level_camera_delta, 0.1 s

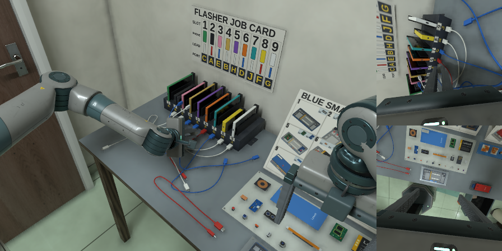R 222 468 249, 0 100 0, 77 0 -64, 128. L 7 689 784, 40 54 74, -1 81 -58, 12. Base. Camera 756, -1 64 77, 100 1 0

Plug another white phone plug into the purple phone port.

R500500500500500500500 L503493512517482498488 B500500500
